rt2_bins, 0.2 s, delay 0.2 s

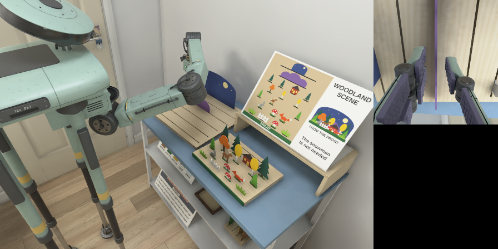R 727 94 123, 0 0 -100, -100 -8 0, 24. Base. Camera 3 -839 824, 46 62 -63, 81 -59 1

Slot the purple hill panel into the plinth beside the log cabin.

0 128 128 114 128 128 128 204 128 128 128
